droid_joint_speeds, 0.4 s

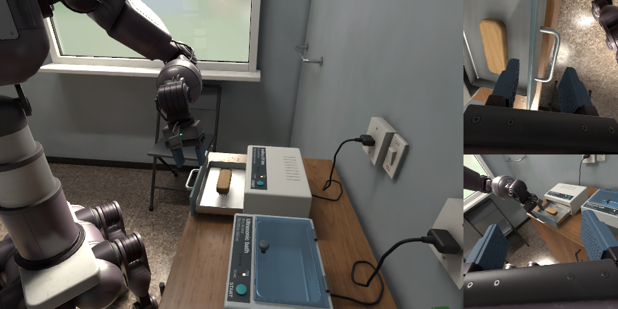R joints 27 36 -24 114 -64 57 -45, 469 -53 384, -11 99 -7, 98 10 -18, 94. L joints -17 55 -15 132 -147 83 -12, 310 373 114, 20 8 -98, -74 -64 -20, 52. Torso joints 334. Camera 858 52 500, -66 56 -51, 64 77 2

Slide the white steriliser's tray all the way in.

[0.00, 0.00, 0.00, 0.00, 0.00, 0.00, 0.00, 0.00, -0.05, -0.09, -0.14, 0.08, -0.20, 0.04, 0.09, 0.87, 0.000]
